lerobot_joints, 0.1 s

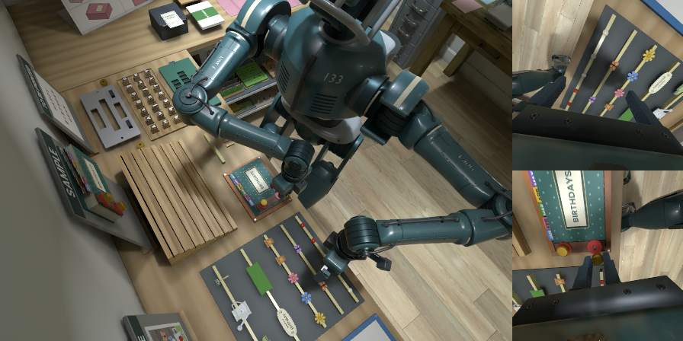R joints 79 -4 -93 103 -101 90 -155, 280 108 73, 0 1 -100, -99 13 0, 20. L joints 101 75 -107 122 89 -83 -44, 369 322 112, 0 0 -100, 100 -1 0, 110. Torso joints 369. Base. Camera 702 252 936, -42 -26 -87, -65 76 9
{"right_j1.pos": 78.9, "right_j2.pos": -4.4, "right_j3.pos": -93.1, "right_j4.pos": 102.9, "right_j5.pos": -101.5, "right_j6.pos": 90.0, "right_j7.pos": -154.8, "right_grip.pos": 18, "left_j1.pos": 100.8, "left_j2.pos": 74.9, "left_j3.pos": -106.9, "left_j4.pos": 121.6, "left_j5.pos": 88.8, "left_j6.pos": -82.9, "left_j7.pos": -44.5, "left_grip.pos": 100, "t1.pos": 368.7, "forward.pos": 0.0, "left.pos": 0.0, "turn_left.pos": 0.0}

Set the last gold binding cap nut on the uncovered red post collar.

{"right_j1.pos": 78.9, "right_j2.pos": -3.7, "right_j3.pos": -93.2, "right_j4.pos": 103.7, "right_j5.pos": -101.6, "right_j6.pos": 89.9, "right_j7.pos": -154.7, "right_grip.pos": 11, "left_j1.pos": 100.8, "left_j2.pos": 74.8, "left_j3.pos": -106.9, "left_j4.pos": 121.6, "left_j5.pos": 88.8, "left_j6.pos": -82.9, "left_j7.pos": -44.4, "left_grip.pos": 100, "t1.pos": 368.7, "forward.pos": 0.1, "left.pos": 0.0, "turn_left.pos": 0.0}
